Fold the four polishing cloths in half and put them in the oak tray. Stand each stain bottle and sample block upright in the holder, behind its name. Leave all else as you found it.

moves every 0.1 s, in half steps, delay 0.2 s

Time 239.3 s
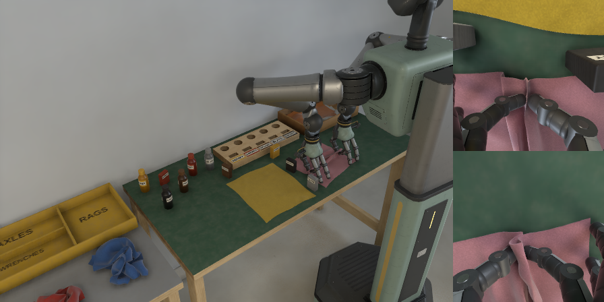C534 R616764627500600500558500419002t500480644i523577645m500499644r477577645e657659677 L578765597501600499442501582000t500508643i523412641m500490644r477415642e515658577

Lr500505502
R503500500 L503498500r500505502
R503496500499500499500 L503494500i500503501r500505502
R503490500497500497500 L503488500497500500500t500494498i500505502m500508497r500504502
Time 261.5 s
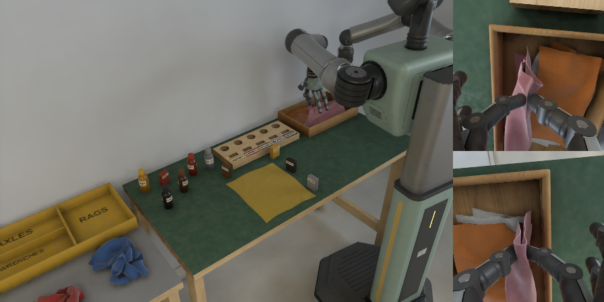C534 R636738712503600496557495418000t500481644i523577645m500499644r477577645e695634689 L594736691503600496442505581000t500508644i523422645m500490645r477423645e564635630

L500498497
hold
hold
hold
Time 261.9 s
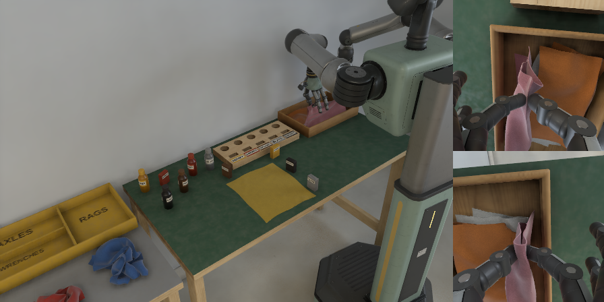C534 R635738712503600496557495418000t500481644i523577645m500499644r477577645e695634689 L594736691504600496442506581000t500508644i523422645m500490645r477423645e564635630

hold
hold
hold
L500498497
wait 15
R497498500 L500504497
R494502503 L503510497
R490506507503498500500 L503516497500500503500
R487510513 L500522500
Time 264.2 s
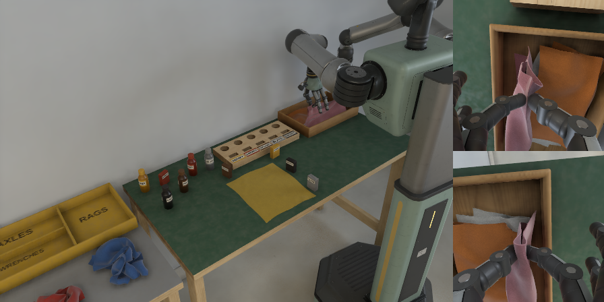C534 R635738712503600496557495418000t500481644i523577645m500499644r477577645e695634689 L594737691504600496442506581000t500508644i523422645m500490645r477423645e564635630

R486512514 L497522506
R486512514 L491520511
R486512514 L489518514
R486514514 L487516515501502501500
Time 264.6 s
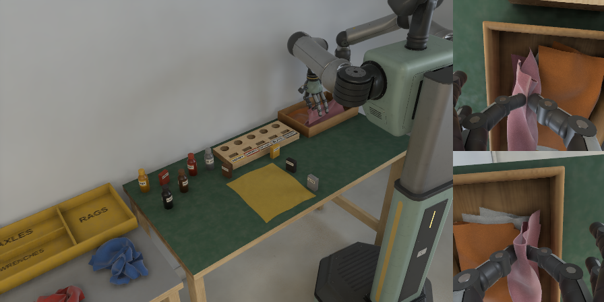C534 R632741715503600496558495419000t500481644i523577645m500499644r477577645e691636689 L594742692503600495442505581000t500508644i523422645m500490645r477423645e566638631

R489516514501500501500 L484516515
R490516513503500503500 L484516515504500501500
R490516513506500503500 L486518517506500503500
R490516513506500503500 L487518515507500504500
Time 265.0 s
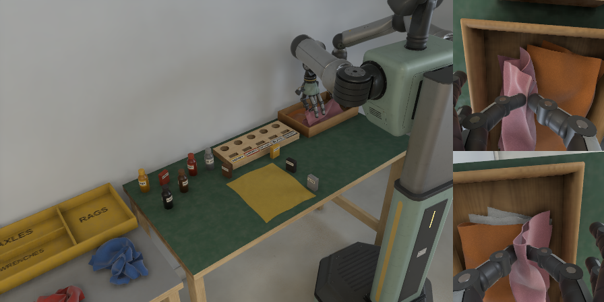C534 R629744719502600497558496419000t500481644i523577645m500499644r477577645e686639689 L591746696502600496442504582000t500508644i523422645m500490645r477423645e570642633

R490516510504500504500 L489516514506500503500
R490514510506500503500 L489514511506500503500
R493510507506500503500 L491510508
R496504501 L494504503503500503500
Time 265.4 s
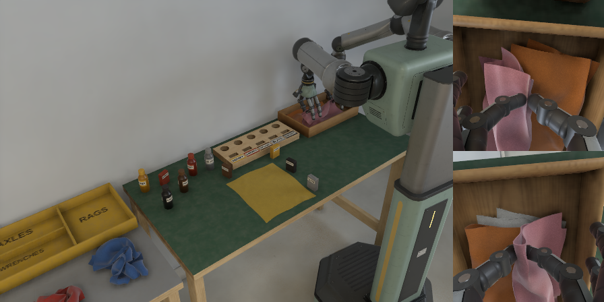C534 R627748722500600500558500418000t500481644i523577645m500499644r477577645e685642689 L589750701500600500442500582000t500508644i523422645m500490645r477423645e572645633

R499500499501500501500
hold
L499498496
hold
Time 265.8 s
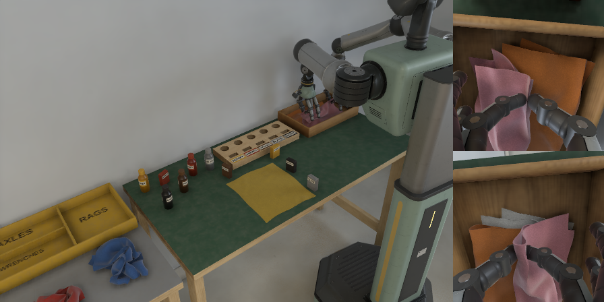C534 R626749723499600502558502419000t500481644i523577645m500499644r477577645e685643689 L588751702498600502442498582000t500508644i523422645m500490645r477423645e573647634

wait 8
R503492494 L501492493499500499500
R506486492499500499500 L502486490
R510476487497500497500 L504476487499500499500
R513470482496500499500 L507468482497500497500
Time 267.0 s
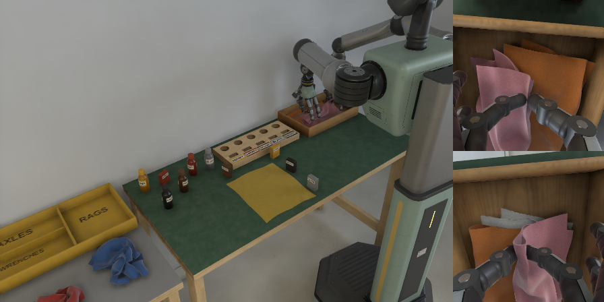C534 R627749723499600502558502419000t500481644i523577645m500499644r477577645e685642689 L588750701499600501442498582000t500508644i523422645m500490645r477423645e573647633

R517460478496500499500 L510460476496500496500
R523454475494500497500 L512452472496500496500
R524442471493500496500e518464499 L512442469496498496500
R522436468e517460497 L513436468494500497500
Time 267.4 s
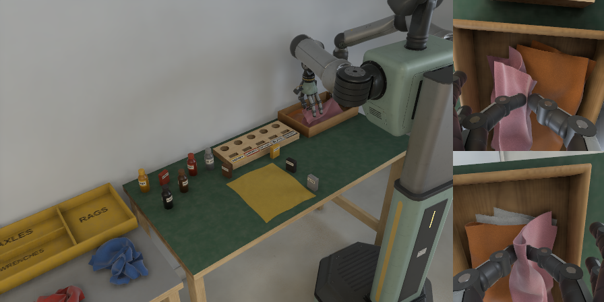C534 R630742719500600499558499419000t500481644i523577645m500499644r477577645e689638689 L590743698501600499442501582000t500508644i523422645m500490645r477423645e570642632

R517428469497500497500e520456495 L512432466496500496500
R512424469 L509428466
R509422469 L506426469
R507426468499502499500 L506426469e495440483
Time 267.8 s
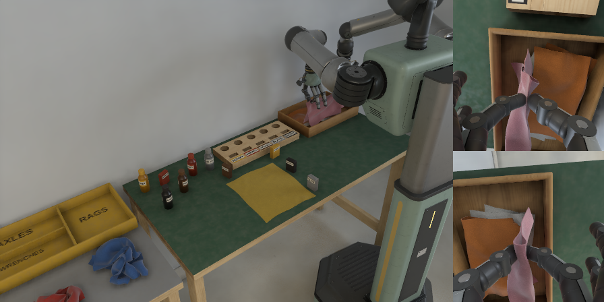C534 R635728713502600496558496419000t500481644i523577645m500499644r477577645e695629689 L592729691503600496442505581000t500508644i523422645m500490645r477423645e564632629

R507440459e507454487 L506438460497502500500
R505458445497504497500e504458487 L505454451497504500500
R504478429497506497500e506476492 L502474436497506497500
R499494419497508497500 L501490424499508496500
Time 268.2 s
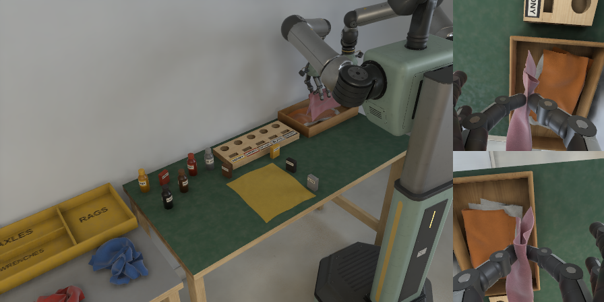C534 R636713705503600496557495418000t500481644i523577645m500499644r477577645e700619686 L594715684503600496443505582000t500508644i523422645m500490645r477423645e559620624

R499498417497510497500 L501500421497508497500
R504500415496510499500 L502500419497510497500
R505500417496508499500e494486494 L502500419497510497500
R504498418497508497500e486478491 L504500421497508497500
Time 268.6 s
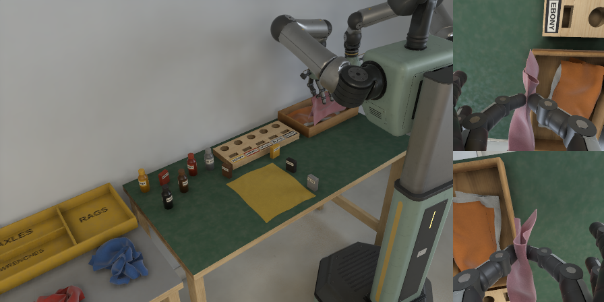C534 R637712688505600494551493414000t500481644i523577645m500499644r477577645e702616685 L594713668505600494448507585000t500508644i523422645m500490645r477423645e549617617

R502498417497508497500e487490496 L504500421497508497500
R502500417496510499500e489500500 L502500419497510497500
R504500418496510499500 L502500422497510497500
R505502417497508497500 L504502421497508497500
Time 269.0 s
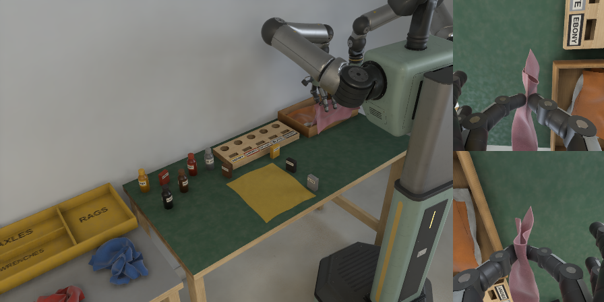C534 R638712670506600492545490411000t500481644i523577645m500499644r477577645e702613684 L595713651506600493454509588000t500508644i523422645m500490645r477423645e540617609

R506506418497506497500 L505510422496506499500
R508512425 L506516429496506499500e482506481
R511522434497502500500 L509522438
R513524445 L510524448
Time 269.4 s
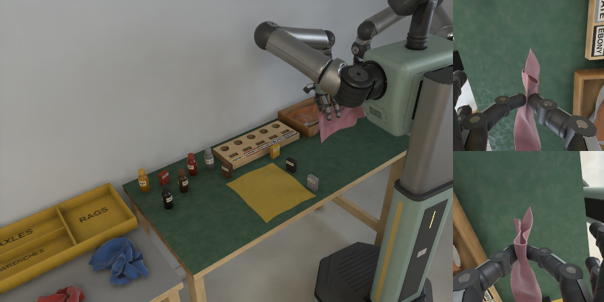C534 R639714653507599491540489409000t500481644i523577645m500499644r477577645e698614684 L595715634507599490460512591000t500508644i523422645m500490645r477423645e533618602

R513522456 L510522456
R510520462 L507518465
R506514472e482506498 L506514475
R506508480 L504508482
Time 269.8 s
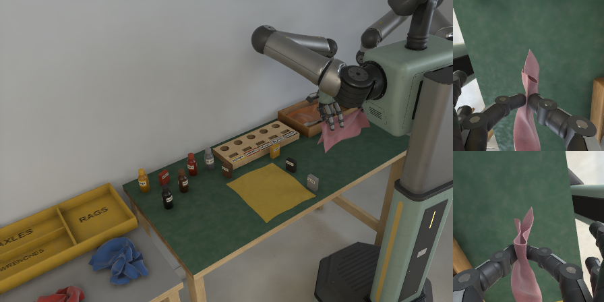C534 R641719642507599490540488409000t500481644i523577645m500499644r477577645e693617685 L597720623507599490461512591000t500508644i523422645m500490645r477423645e531621600

R504502490 L503504489
hold
hold
hold
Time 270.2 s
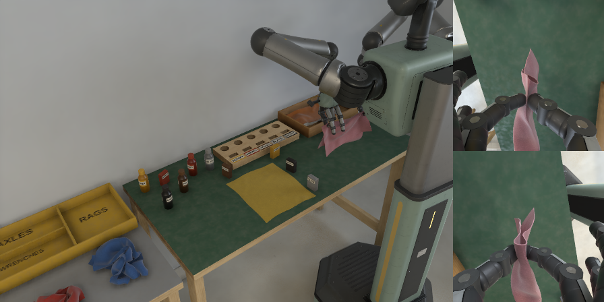C534 R642721639507599490540488409000t500481644i523577645m500499644r477577645e690618685 L597722620507599490461512591000t500508644i523422645m500490645r477423645e530622600

hold
L501498499
R504500499 L503498500
hold
